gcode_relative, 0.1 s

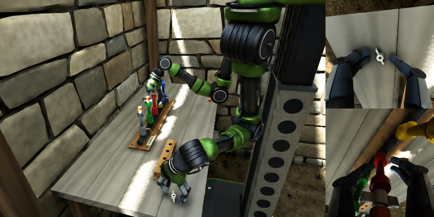R 499 -89 917, 2 0 -100, -71 -70 -2, 48, tips 0 -33 146, 12 32 147, -12 32 147. L 267 399 817, 0 0 -100, 98 -18 0, 43, tips 0 30 146, 12 -29 147, -12 -29 147. Base. Camera 133 889 1476, 27 -83 -50, -96 -28 -5

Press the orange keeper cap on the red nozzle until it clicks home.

T1 G91 G1 X0.2 Y0.3 Z18.2 A0.0 B0.0 C0.0 S48.0
T2 G91 G1 X0.0 Y0.0 Z0.0 A0.0 B0.0 C0.0 S36.4
T2 M100 (thumb) 0.0 -5.2 0.1
T2 M100 (index) 0.0 6.0 0.0
T2 M100 (middle) 0.0 5.1 0.1
